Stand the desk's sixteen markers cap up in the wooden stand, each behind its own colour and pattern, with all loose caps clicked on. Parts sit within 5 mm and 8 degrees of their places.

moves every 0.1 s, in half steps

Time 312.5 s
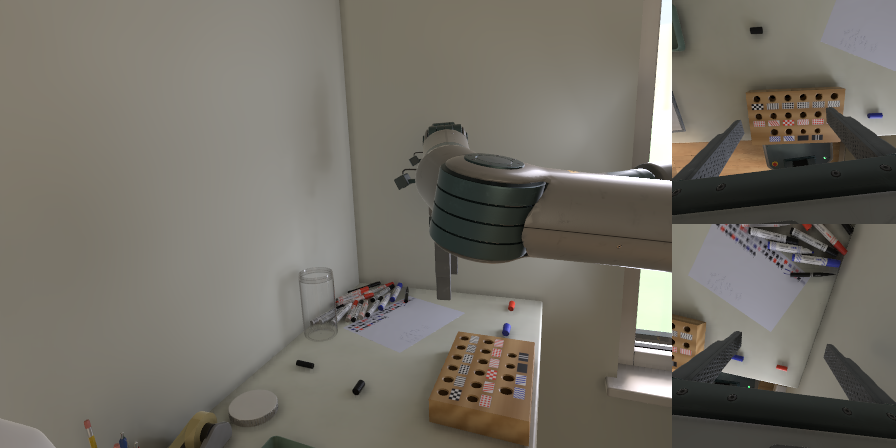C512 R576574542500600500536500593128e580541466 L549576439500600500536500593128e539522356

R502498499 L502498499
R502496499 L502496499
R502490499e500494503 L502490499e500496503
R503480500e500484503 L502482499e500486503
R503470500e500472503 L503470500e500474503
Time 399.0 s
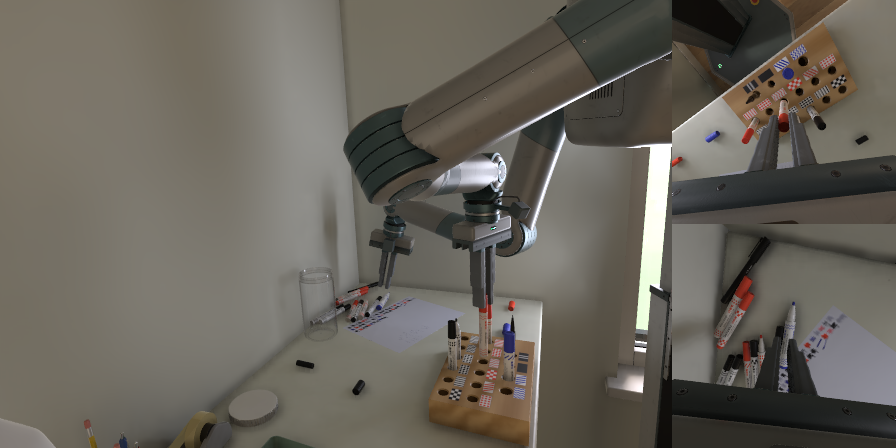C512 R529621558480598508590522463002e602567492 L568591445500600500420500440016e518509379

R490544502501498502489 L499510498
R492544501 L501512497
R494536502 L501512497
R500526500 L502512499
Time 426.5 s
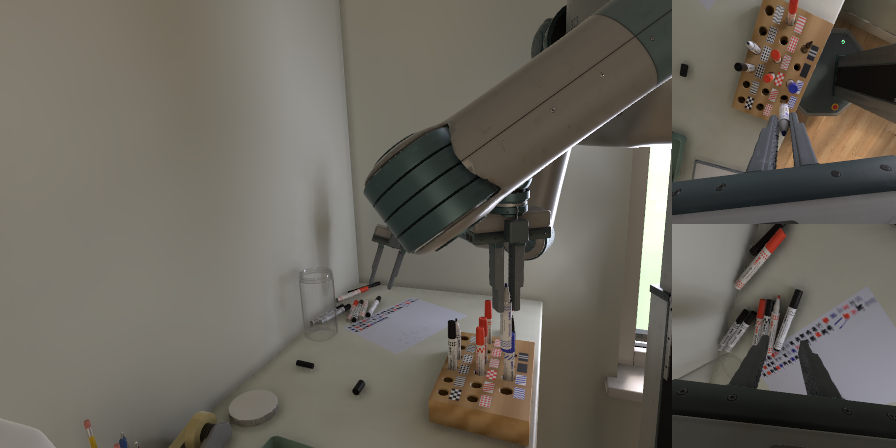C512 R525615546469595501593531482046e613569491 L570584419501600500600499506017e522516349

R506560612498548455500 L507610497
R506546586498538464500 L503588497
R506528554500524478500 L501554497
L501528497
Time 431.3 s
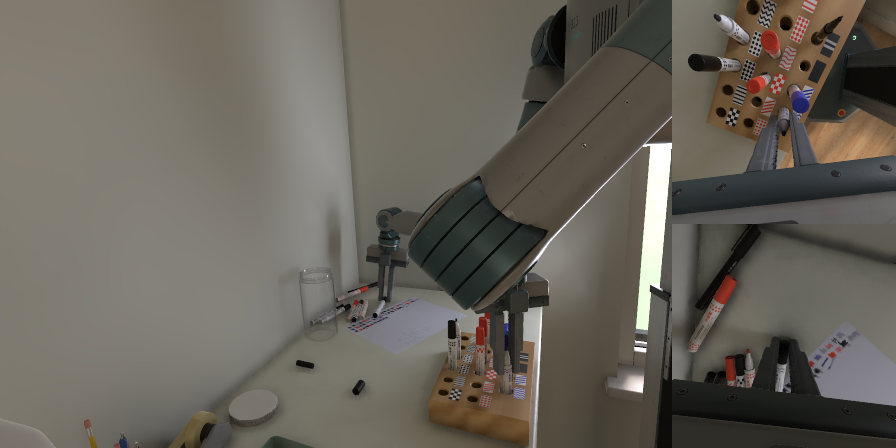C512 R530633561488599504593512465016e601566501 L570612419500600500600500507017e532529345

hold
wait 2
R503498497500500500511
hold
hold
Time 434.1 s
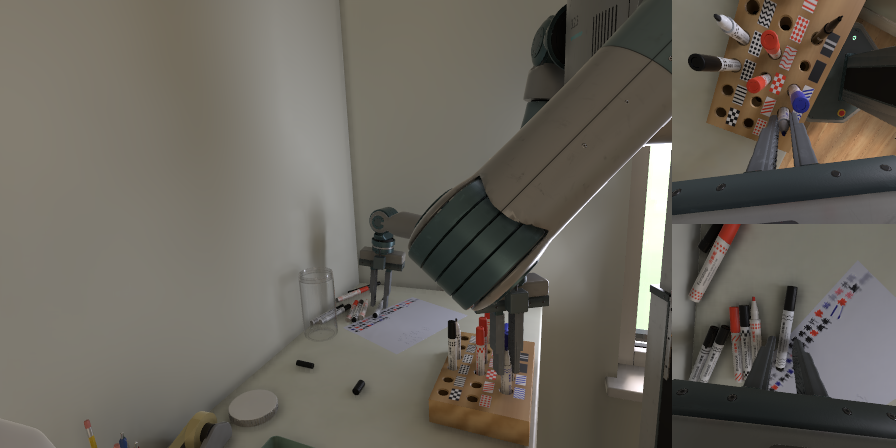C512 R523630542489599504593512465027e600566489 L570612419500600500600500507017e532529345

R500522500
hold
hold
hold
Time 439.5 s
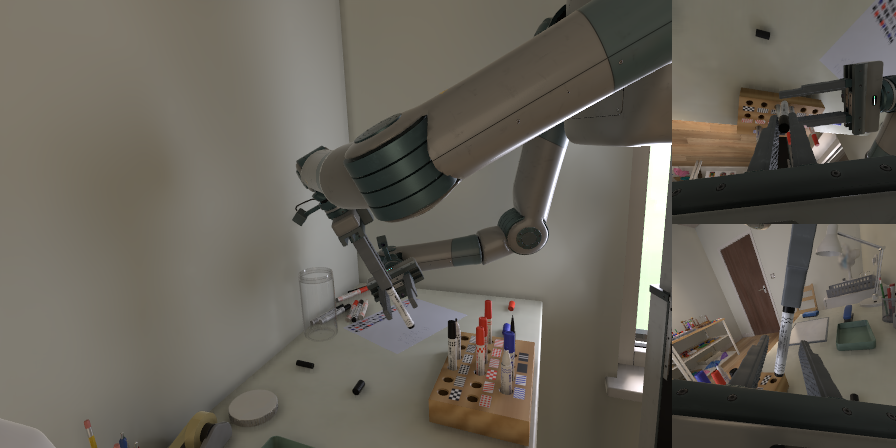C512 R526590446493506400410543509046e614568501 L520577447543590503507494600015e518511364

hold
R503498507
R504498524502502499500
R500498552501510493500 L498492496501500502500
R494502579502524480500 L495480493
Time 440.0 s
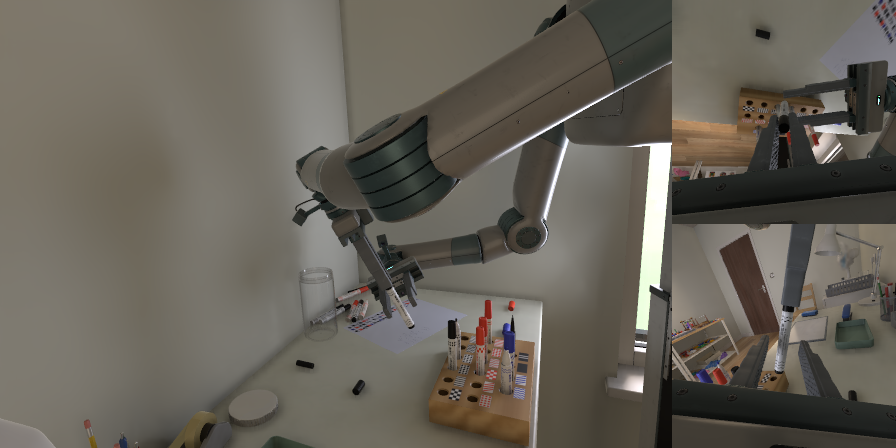C512 R526590449492507401410543511046e615568502 L520576447543590503507493600015e518511364

R485508598504544464500 L506468498501500506500
R474518609505564446500 L525460507500500511500
R469524611507578434500e601506492 L554462520498500516500
R464528615506586428500 L580470535498502520500e494490522
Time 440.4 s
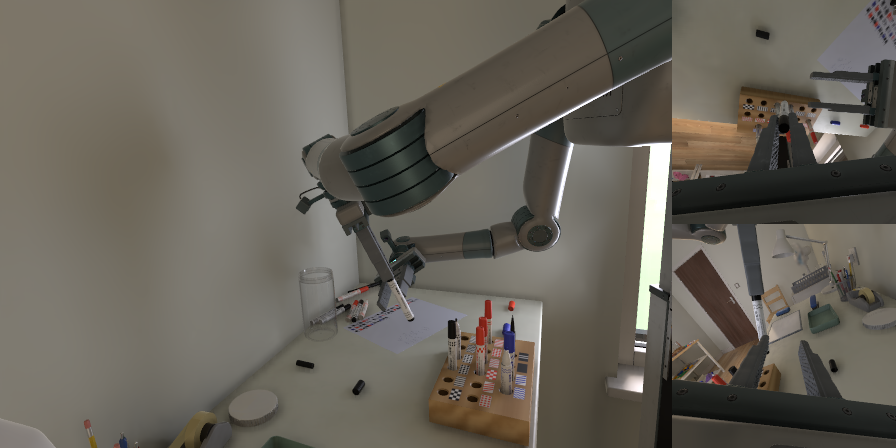C512 R523593464467515407430562535046e627568505 L522572447539592503507494600015e517509363

R465530617505590424500 L598478547498500525500
R467532621505592424500 L608482554498500527500
R470530628504592422500e553500471 L610484555498500527500
R475526635502594423500e525502466 L613484556498500527500
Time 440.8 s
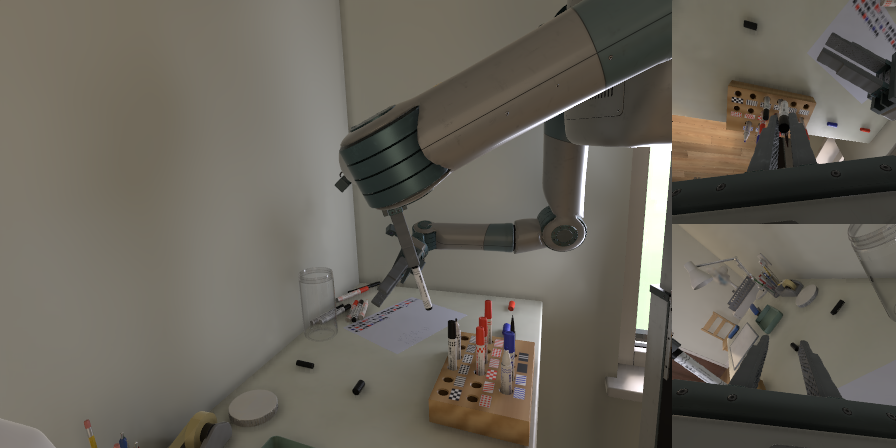C512 R518598483439538431483579559046e640568502 L538569455526597501508496600015e517508370

R478522642499594422500e491506465 L613482556498500527500
R484518646499596422500e459508465 L613482556499500529500
R487516649497596421500e425510471 L608486554500500526500
R492516649497596421500e396508479 L602496550499500524500
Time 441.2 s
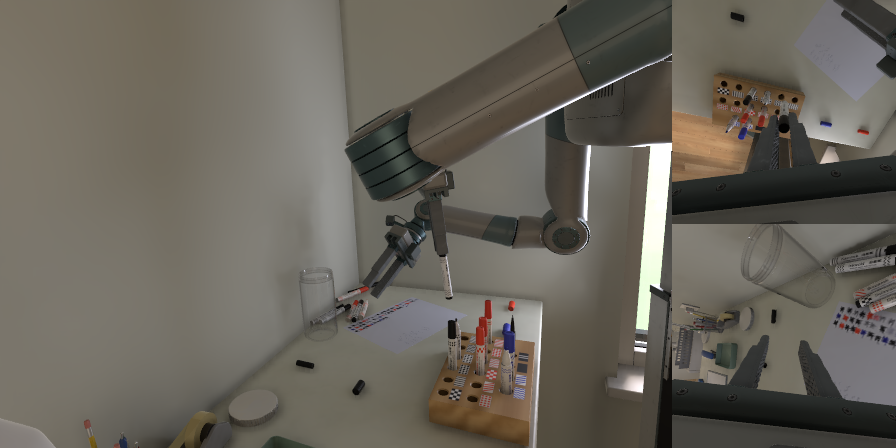C512 R514601505434565463544574551046e637569497 L555566464511599500509499600015e519508385

R494526648496594424500e376504490 L585522542500500520500
R496542643498592429500 L560556529500500515500
R497560636500588433500 L537590515
R496576630500584439500 L518614506
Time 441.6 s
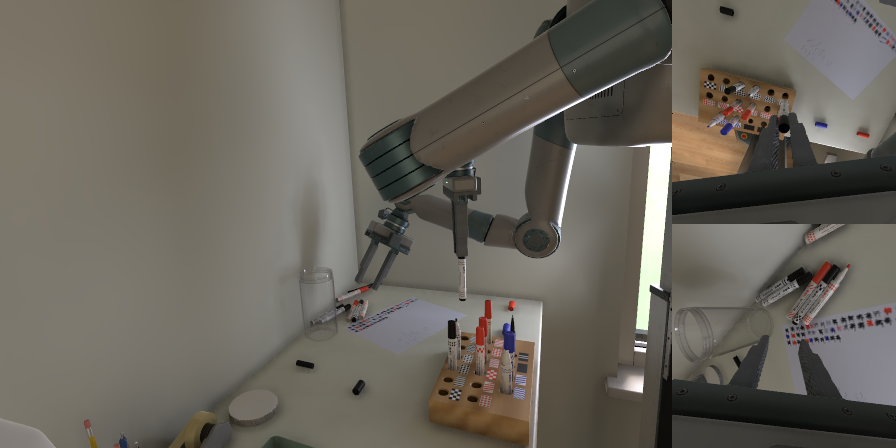C512 R513607528452587490586549517046e618569496 L566573470501600500509500600015e524512396

R498576612501574447500 L509614501
R499566590502560458500 L504598498
R502546560503540471500 L504568498e514526492
R503524533501522482500 Le505510496
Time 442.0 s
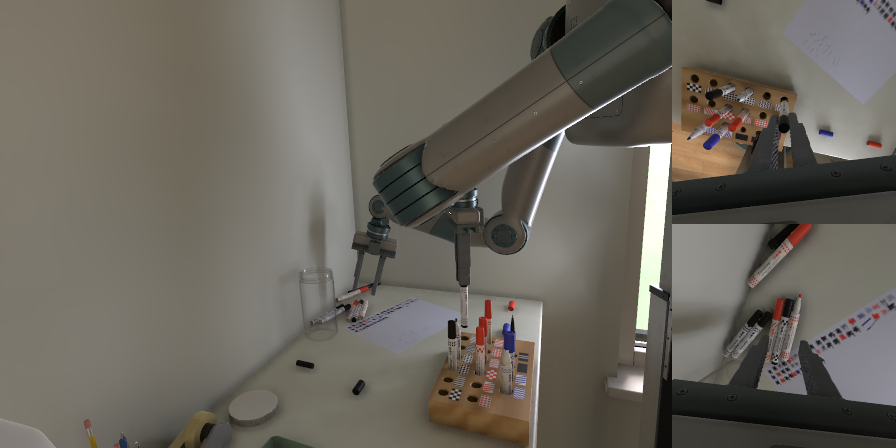C512 R513618544474597503595526484046e602566498 L566589471501600500509500600015e529520395

L503514497501500502500
R503500501501504497500
R501498497
hold
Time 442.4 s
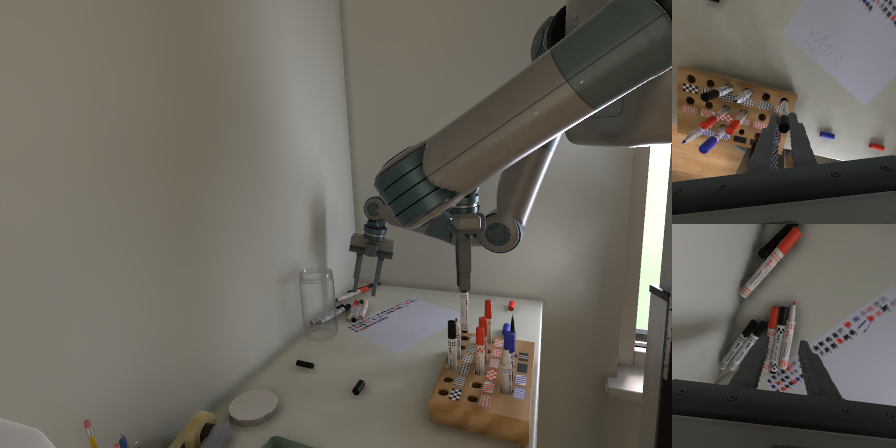C512 R513620546478597505595523480046e600566499 L567591471500600500509500600015e529521395

hold
hold
R499508498500500500460 L501502497
R496520500500500500460 L501506497
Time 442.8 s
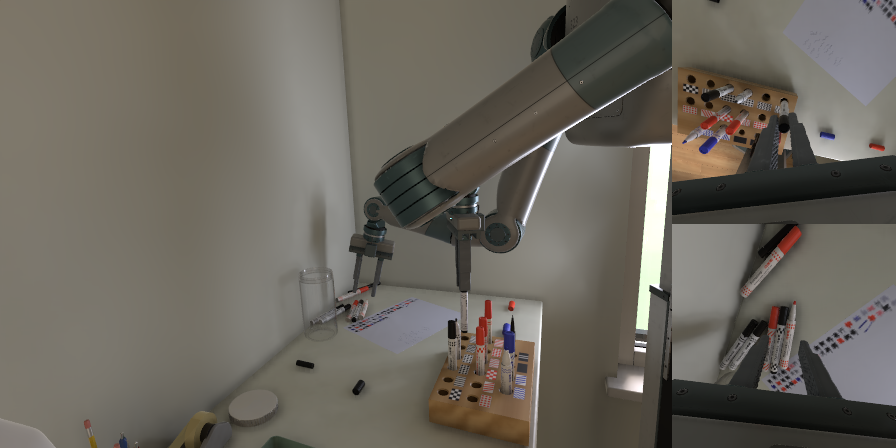C512 R513620546478597505595523480032e600566499 L566591471500600500509500600015e529521395

R493536499500500500460 L500510496
R489544500500502500483 L500512496
R491544499 L500512496
R493536499 L501512497
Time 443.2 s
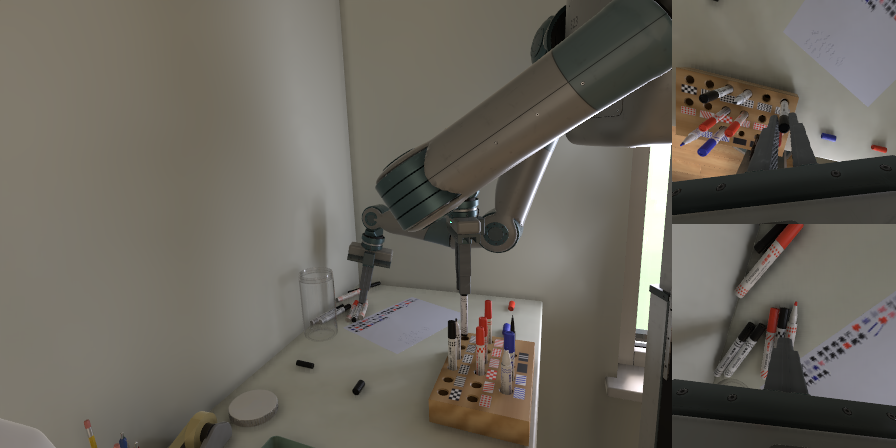C512 R511627546478598505595522479000e599565499 L566593470500600500509500600015e529521394

R499526498 L501514497
R507518497 L502516499
R516512496 L502528499
R524506494 L502542499
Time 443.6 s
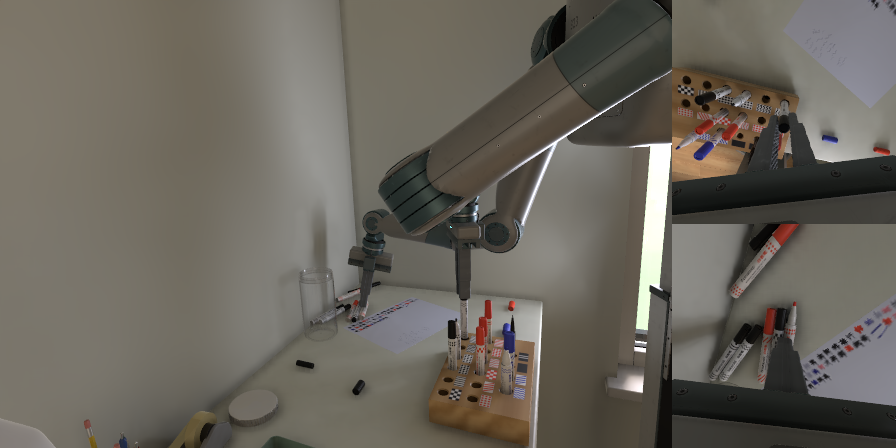C512 R512630546478597505595523479000e599565498 L566596470500600500509500600015e530523394

R529508492 L501552497
R529508492 L501552497
R529504492 L501540497
R527496491
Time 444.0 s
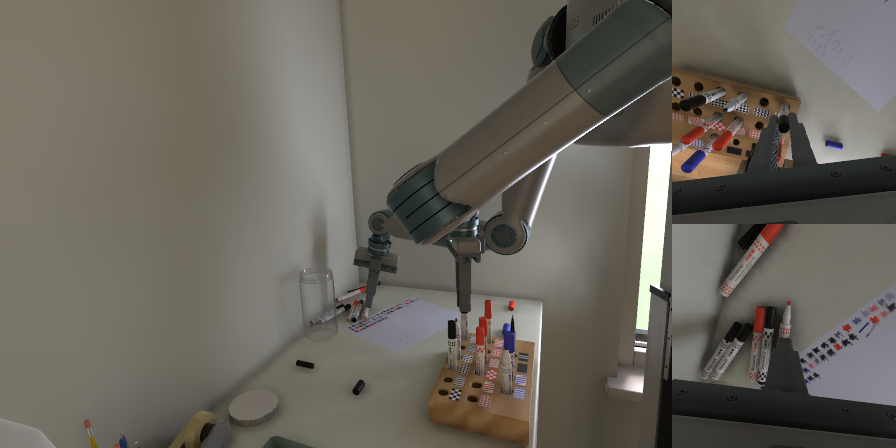C512 R516630545478597505595523479000e603567497 L566604470500600500509500600015e532526393

R519480488500500496500 L502510499
R507462480499500492500
R496454471496500484500
R489458463497500482500
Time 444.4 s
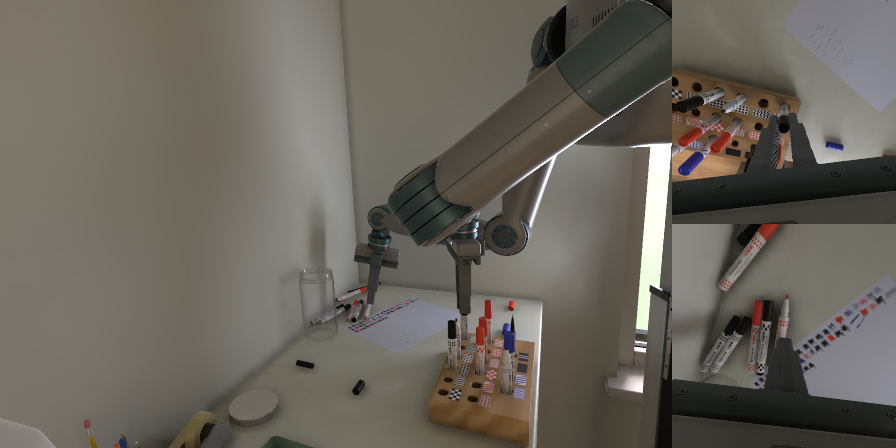C512 R517626542482598504596518479000e603567496 L566605470500600500509500600015e533527393

R492472471497500484500 L501500497
R496484480
hold
hold
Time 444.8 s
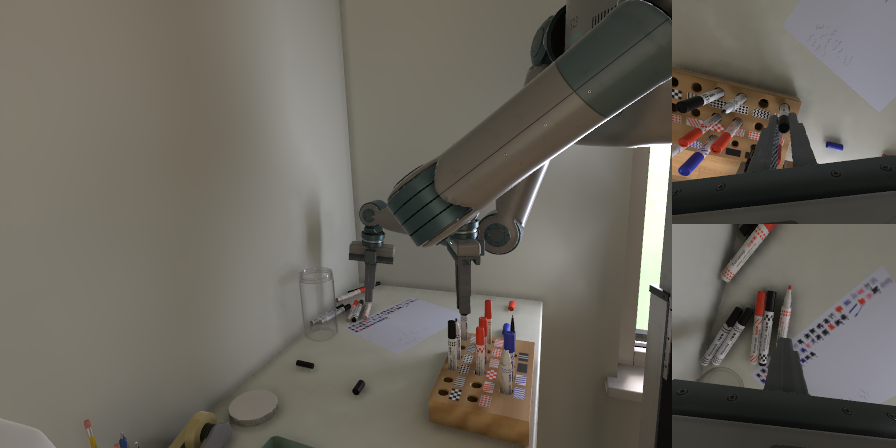C512 R516623539488599503597512479000e598566495 L566605470500600500509500600015e533527393

R501496497
hold
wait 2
R500508500501498508520
R496518502502498514500
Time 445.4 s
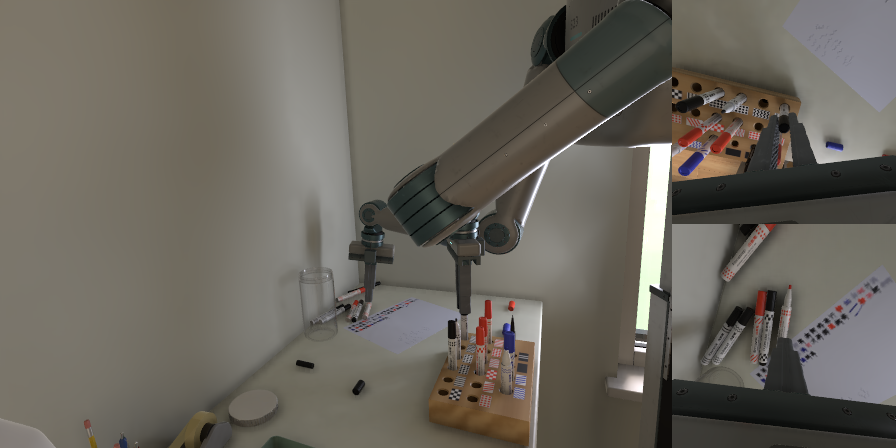C512 R516623539488599503597512479000e598566495 L566605470500600500509500600015e533527393

R496530502503498518500
R493534503503500516500
R494536502503500512500
R494534501
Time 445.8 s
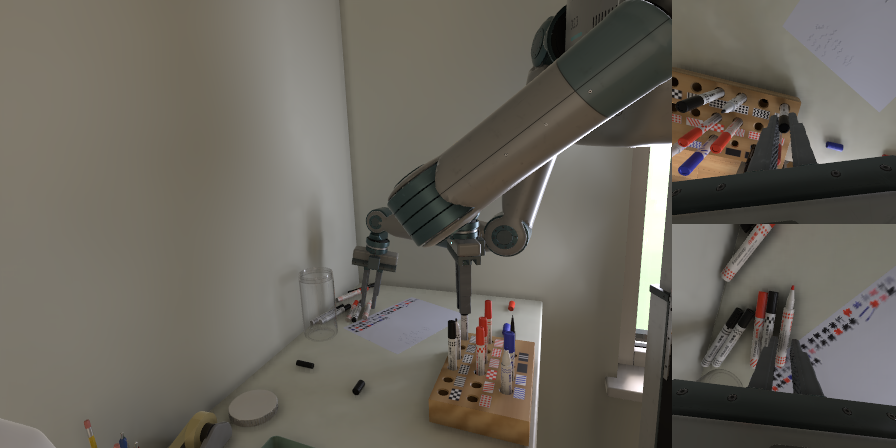C512 R515629540479598504596521480020e602567494 L566605470500600500509500600015e533527393

R494528501
R496520500
R497512499
hold
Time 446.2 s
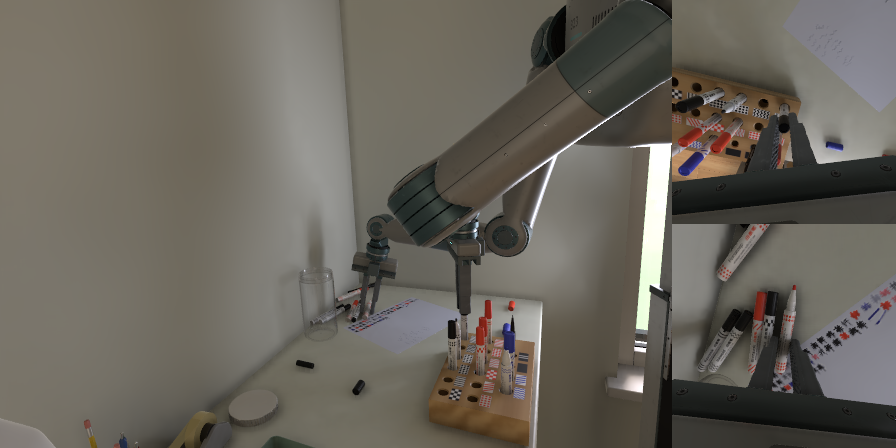C512 R514633540478597504595522480020e602567494 L566605470500600500509500600015e533527393

hold
hold
R502500499500500500490 L501500497500500500518
hold
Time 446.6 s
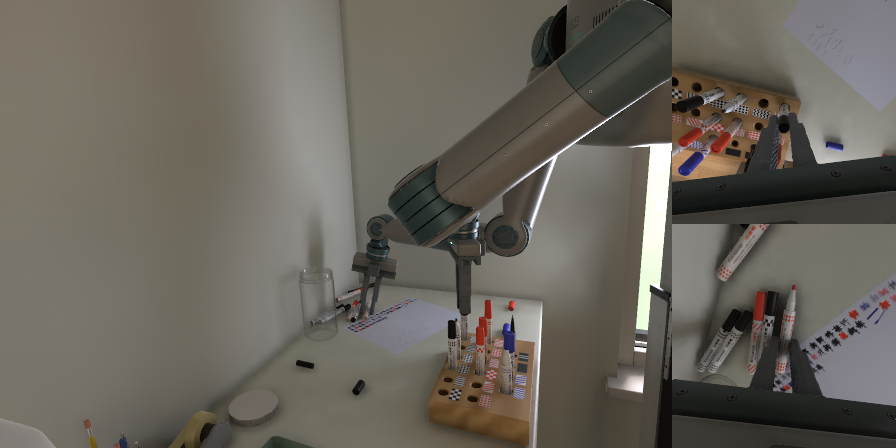C512 R513633540478597504595523480016e602567494 L566605470500600500509500600026e533527393

R502500499
L502498499
R502498499500500500494 L502494499
R504484498 L502480499
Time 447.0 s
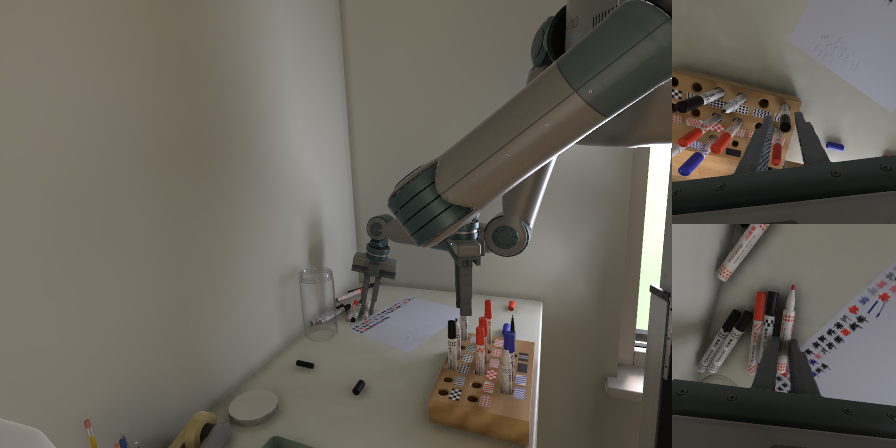C512 R513633540478597504595523480015e602567494 L566605470500600500509500600033e533527393

R508466494500498500500e507500506 L499460498
R510438478500488504500 L490434491503502497500
R516416456500472511500 L477416482507504491500e457456460
R520406420499448522500 L455412465515508479500e444452415
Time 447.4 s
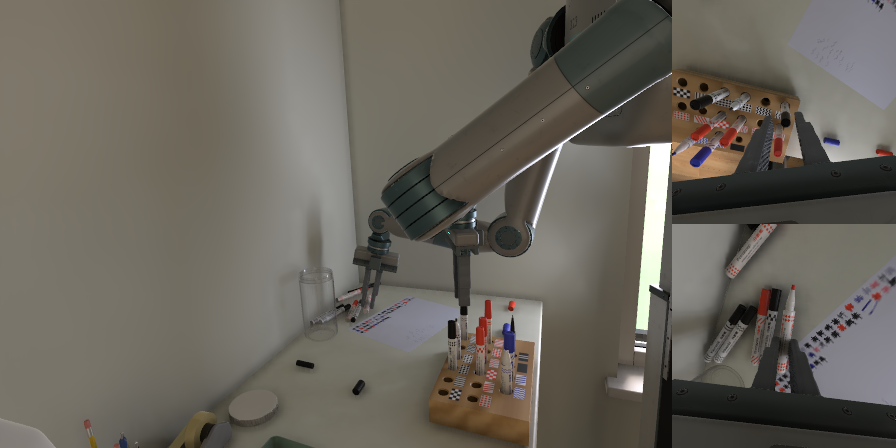C512 R515626538476597503596524485015e605567494 L565597470502600501509499600033e530524391

R522404384499424533500 L434414452522510469500
R524406357498408540500 L418422439525512461500
R524408342497398545500 L409426434528512458500
R528410336495392545500 L404426432530514457500
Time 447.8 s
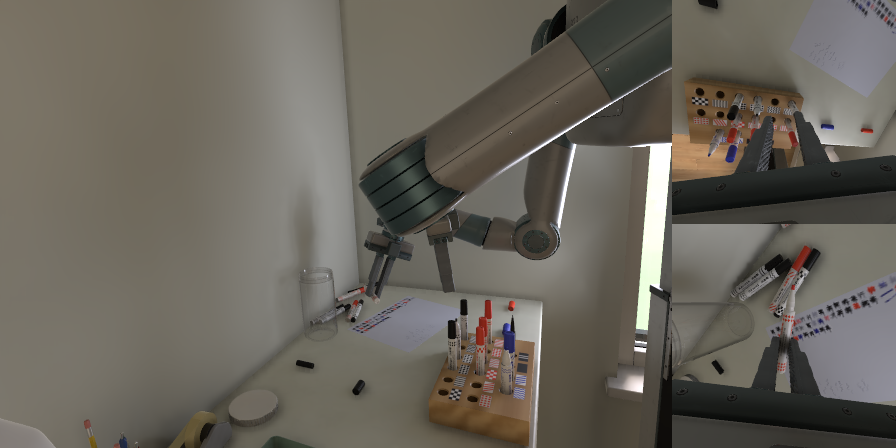C512 R518612519460591490588541525015e621570493 L554585462520597512514485598033e521517371

R531412333495390545500 L404426432530514457500
R535412331496388547500 L402426433530514459500
R537412330494388548500 L402426433530514459500
R540410329494386548500 L403426430530514459500
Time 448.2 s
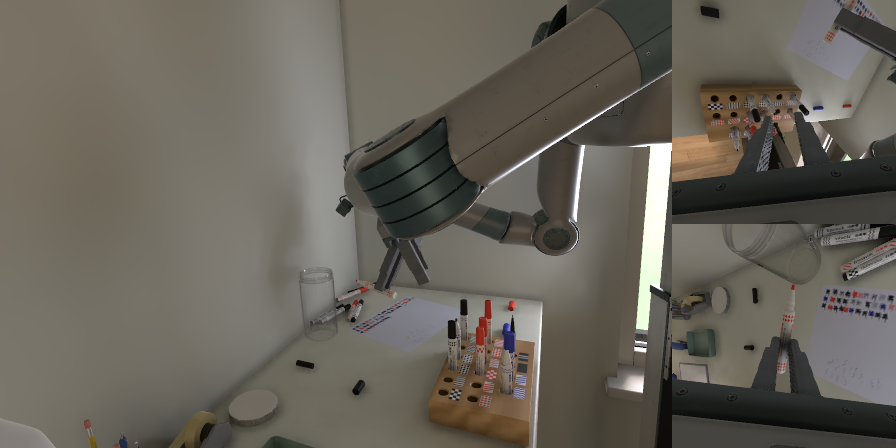C512 R522598494453580463548559565015e633569499 L538574451543587524515467593033e520512351

R543408325494384548500e497490560 L403424430530514457500
R548406321495382550500e471490556 L403422430530514457500
R552406321493380551500e446492547 L406424431530514457500
R553408328493382551500e423492539 L423434441527512462500
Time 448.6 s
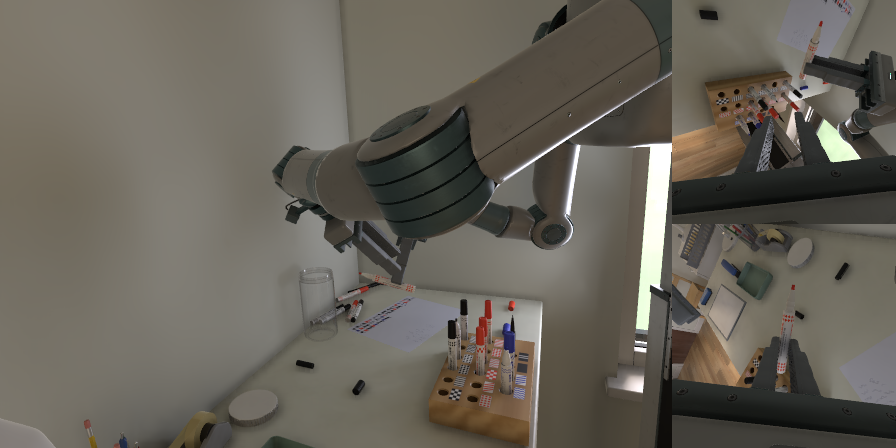C512 R528584467466568436487564575015e631567508 L523562441563570533512450586033e520510343

R551416344494390546500e407492526 L448452455523510468500
R542432378496412536500e413492515 L490484481517508478500
R530452418498438525500 L527514502
R520472455 L556538520504502494500
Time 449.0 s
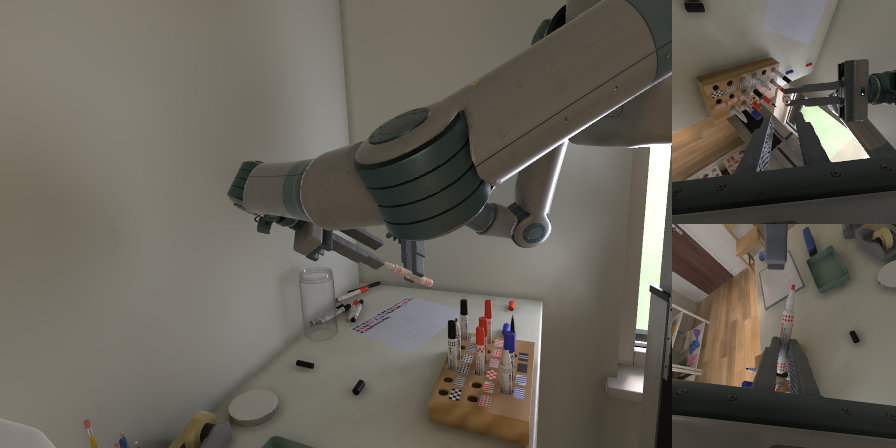C512 R535573446489562423440558555015e619566511 L517558436574556536508439579033e520511344

R511486480499484507500 L569546529
L563542530
L550534525
L530520513
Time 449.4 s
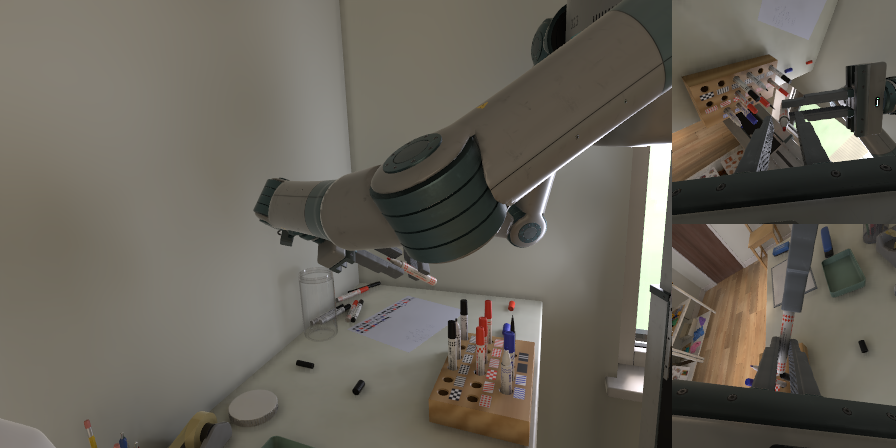C512 R536572444492561421434556550015e617566511 L527565440575556536507439579033e523517345

L516510506
hold
hold
hold
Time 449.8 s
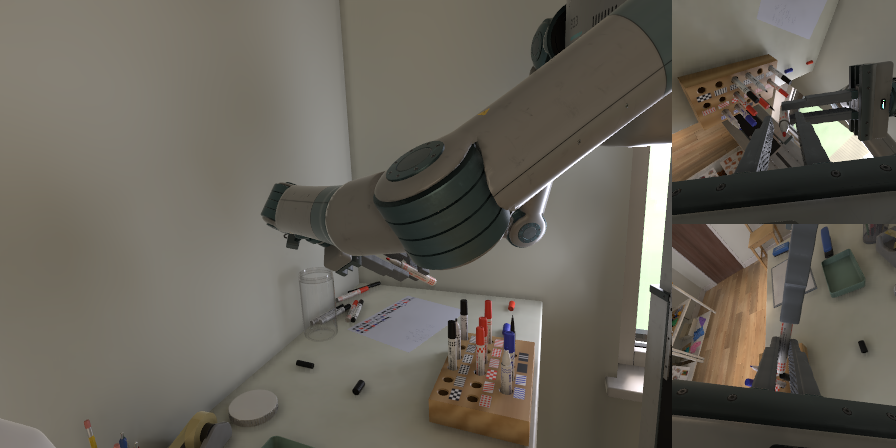C512 R536572444492561421434556550015e617566511 L528566441575556536507439579033e524518345

L504498498500500500476
hold
L502498499
hold
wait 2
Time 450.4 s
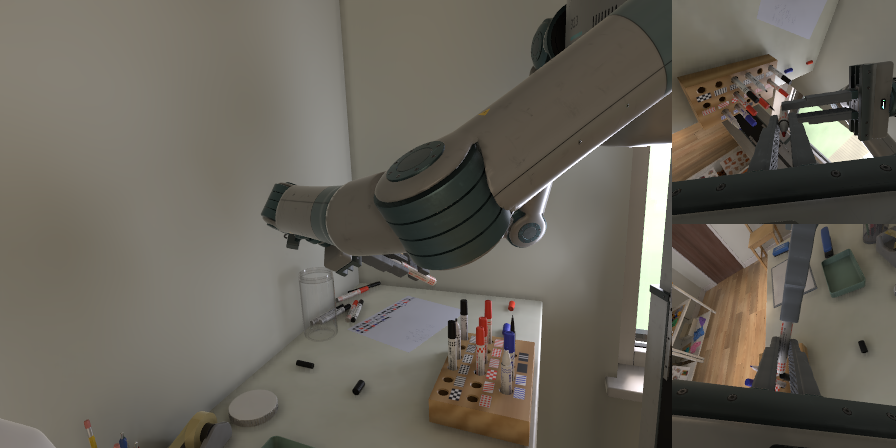C512 R536572444492561421434556550015e617566511 L528566441575556536507439579015e524518345

R502498499500500500531
hold
hold
hold
R502494506 L498496496501502502500
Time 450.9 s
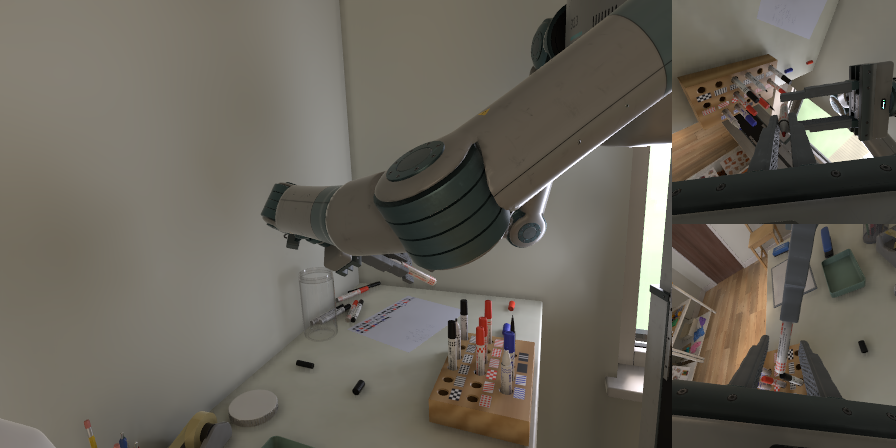C512 R536572444492561421434556550046e617566511 L528566441575556536507439579015e524518345

R504486520 L493492488501504502500
R500486546501510497500 L498490486502514510500
R491498576503528492500 L516492487506528524500
R479526598504552483500e556500513 L548498499510548539500
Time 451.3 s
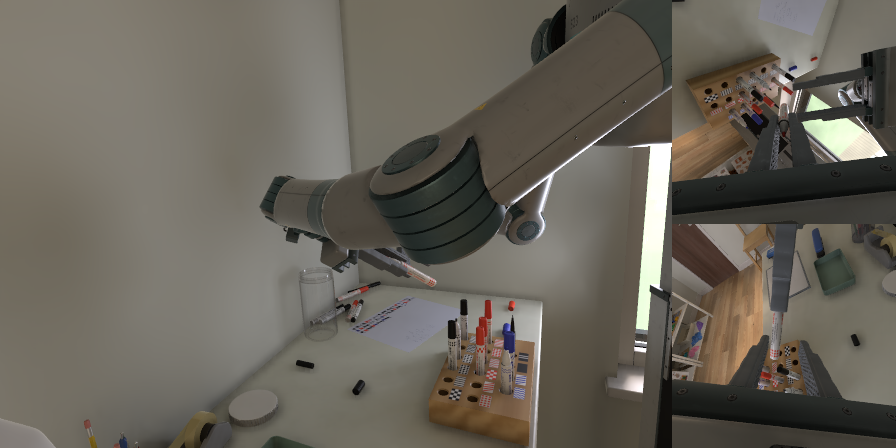C512 R535571451488562423439557555046e618565515 L529565439574560531518438576015e523517345

R468562618507576475500e579506492 L579506512513564551500e479474533
R459590628509592470500e588512467 L602514524514576559500
R456608636509602466500e580512448 L610516529517580565500
R454610641509606464500e560514437 L612516533517582566500
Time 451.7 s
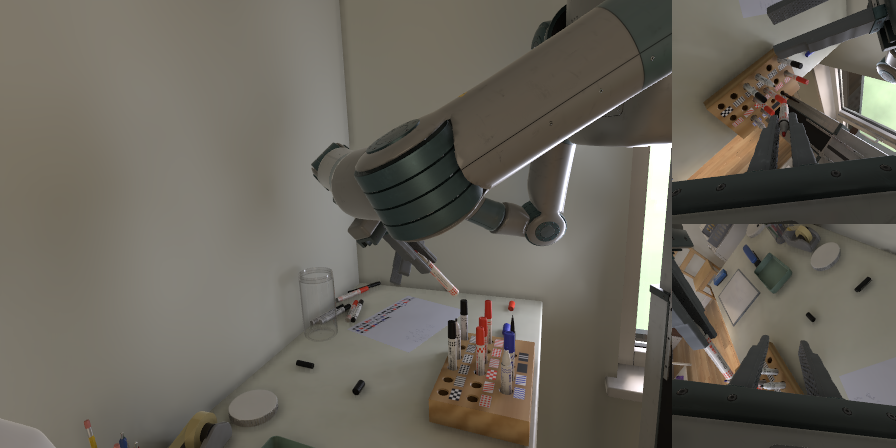C512 R528584471465569436481561577046e631566512 L543567443559580510563446556015e520513351

R451608645506608463500e533516429 L611516536517582566500
R449600650502610460500e503516429 L610514538517582565500
R446590655499610457500e469514433 L609514541517582565500
R448582659494610455500e439512439 L604514541518580562500
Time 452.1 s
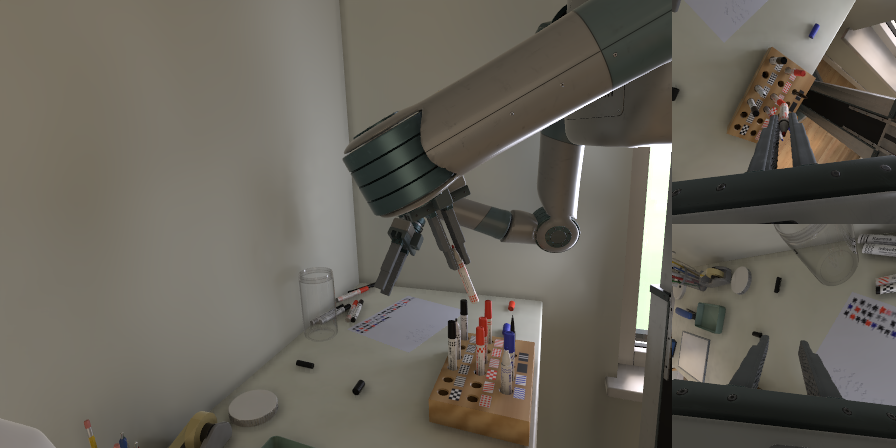C512 R520599494451578461538559571046e634568502 L560570449529596498595472516015e517510366

R448578659494610455500 L598520541516576558500
R450576658494610455500 L579540534514562548500
R454572657494610455500 L558568523510544535500
R457566655496610454500 L533598512506526519500
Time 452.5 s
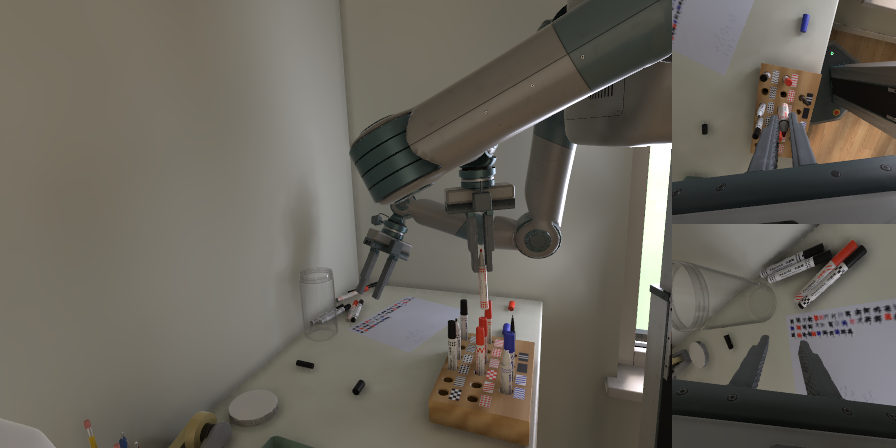C512 R513611519456589484582546532046e620569495 L572577454503600499599497483015e520510385

R464558650500608454500 L517616504504512509500
R471546632502598458500 L509614501
R479534604502580464500 L504598498
R487522573502556475500 L504568498
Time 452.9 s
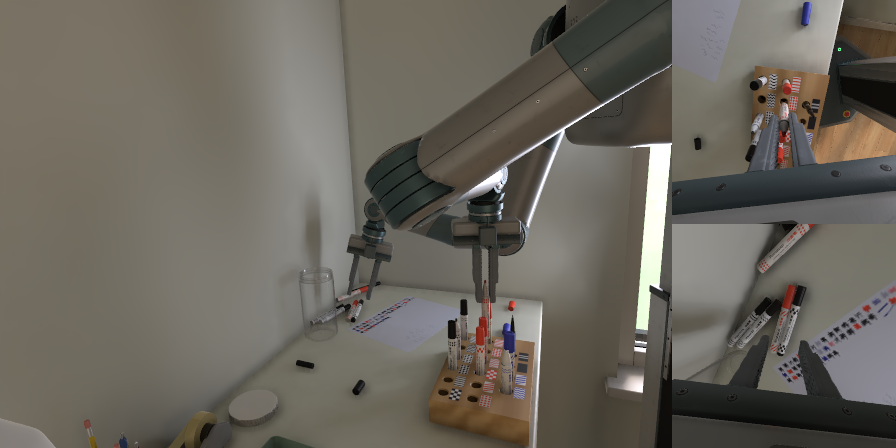C512 R508619539473596502595527487046e601566495 L573594454500600500598500480015e525519386

R493510540503532486500 L503538497
hold
hold
hold
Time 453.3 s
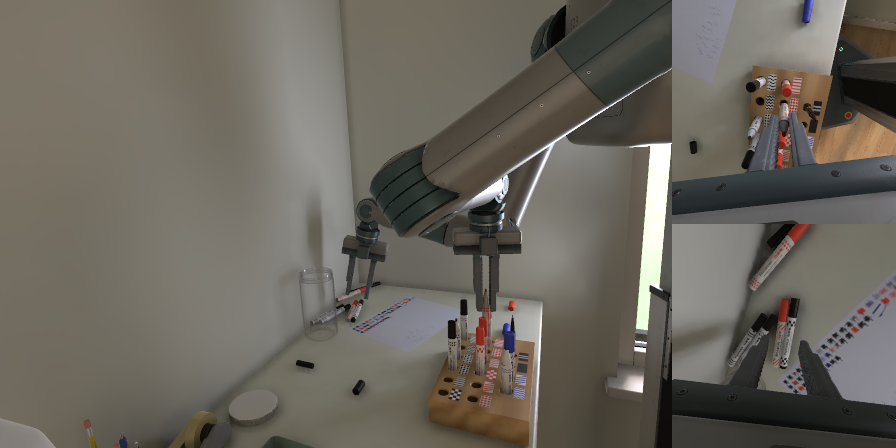C512 R507620543478597505595523477046e595565495 L573598454500600500598500480015e526521385

hold
hold
hold
R500508500500500500460 L501502502
R497520499500500500460 L501504502
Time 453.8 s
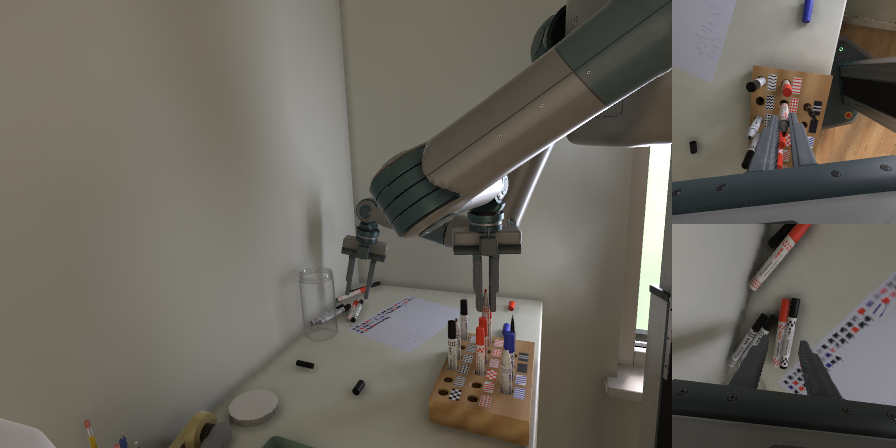C512 R507620543478597505595523477035e594564495 L573598454500600500598500480015e526521385

R494534501500502500465 L501508502
R492544501 L503510501
R492544501 L502512499
R496538500 L502514499
